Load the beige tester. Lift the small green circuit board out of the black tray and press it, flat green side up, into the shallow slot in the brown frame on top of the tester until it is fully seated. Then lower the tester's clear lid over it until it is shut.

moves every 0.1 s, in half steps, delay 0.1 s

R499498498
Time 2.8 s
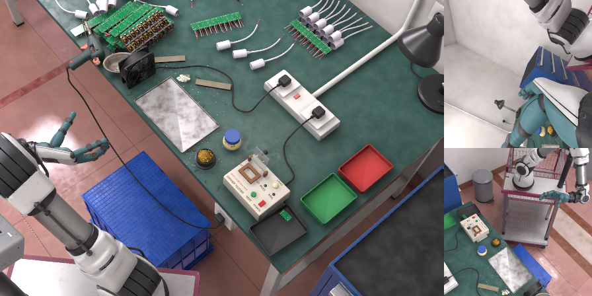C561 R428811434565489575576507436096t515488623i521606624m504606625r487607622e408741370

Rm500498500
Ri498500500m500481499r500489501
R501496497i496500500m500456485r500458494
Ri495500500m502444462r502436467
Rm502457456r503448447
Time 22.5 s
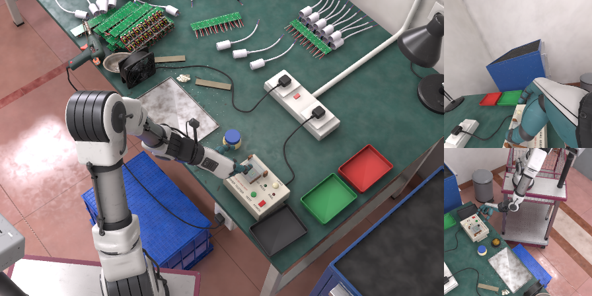C561 R529852440561559553565501424042t515508624i515586625m506544574r490540566e449740399

R497496499
hold
hold
hold
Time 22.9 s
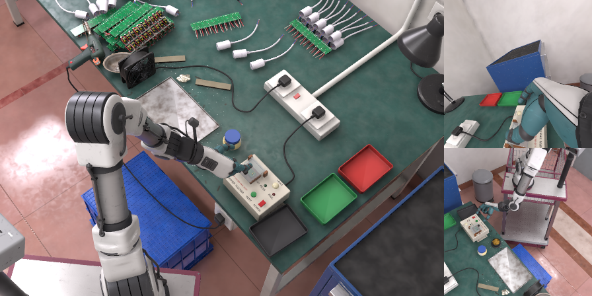C561 R529852440561559553565501424042t515508624i515586625m506544574r490540566e449740398

hold
hold
hold
hold
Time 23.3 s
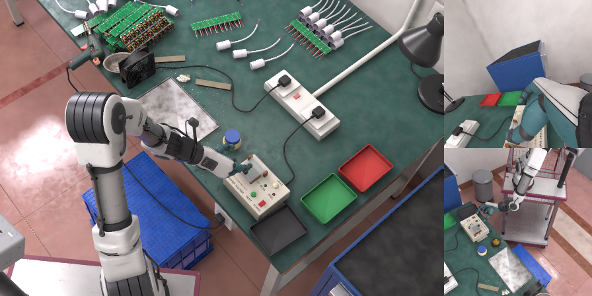C561 R529852440561559553565501424042t515508624i515586625m506544574r490540566e449740399

done
